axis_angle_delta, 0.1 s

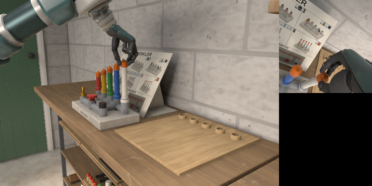R 289 -601 239, 2 1 -100, 7 -100 -1, 16, tips 15 32 124, 24 63 125, 5 64 125, -10 43 56, -22 42 51. Base. Camera -563 -398 322, 93 -29 -23, -30 -95 0

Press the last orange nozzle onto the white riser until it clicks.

position: 0.0 0.0 0.0; rotation: -0.36 0.70 0.61 0.2; gripper: 1.5; thumb: 0.1 0.0 0.0; index: 0.0 0.0 0.0; middle: 0.0 0.0 0.0; ring: 0.0 -0.1 0.0; little: 0.0 0.0 0.0
base: 0.0 0.0 0.0
